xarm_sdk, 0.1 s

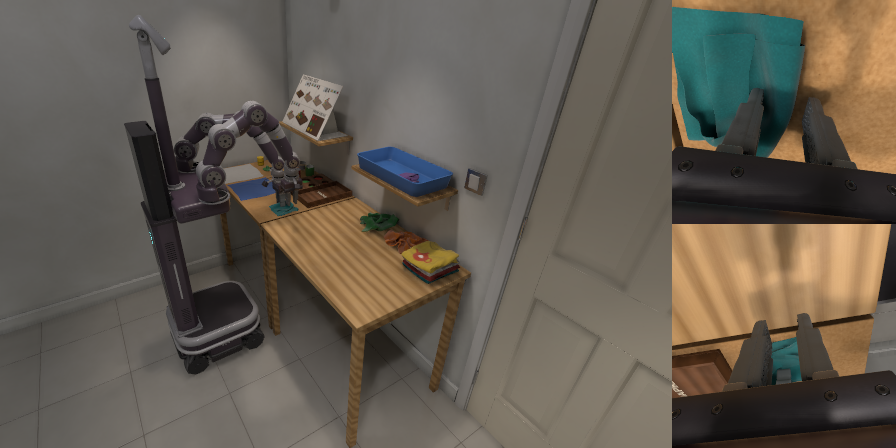R 423 -198 123, 1 10 -99, -100 1 -1, 27. L 459 5 19, -1 -7 -100, 6 100 -7, 39. Base. Camera -309 -1673 951, 48 72 -50, 83 -55 2
right.set_servo_cartesian([423.4, -198.3, 122.6, -179.5, 5.9, -90.6])
right.set_gripper_position(243)
left.set_servo_cartesian([459.0, 5.1, 19.0, -176.2, -0.4, 176.6])
left.set_gripper_position(356)
base.move(0.0, 0.0, 0.0)

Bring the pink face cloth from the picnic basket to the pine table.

right.set_servo_cartesian([423.3, -198.4, 122.7, -179.5, 5.9, -90.6])
left.set_servo_cartesian([458.8, 4.8, 17.5, -176.1, -0.2, 176.6])
